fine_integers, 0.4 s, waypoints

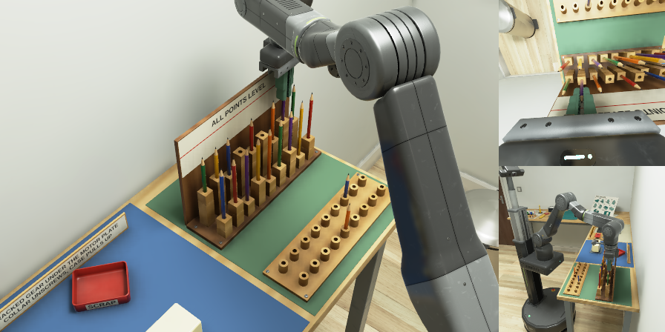R 684 -185 180, 0 1 -100, -23 97 1, 6. Base. Camera -34 456 890, 57 -44 -69, -61 -79 -1
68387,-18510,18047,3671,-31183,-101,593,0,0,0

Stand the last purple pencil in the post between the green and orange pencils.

68421,-18504,15775,3670,-31175,-114,0,-9,-5,0
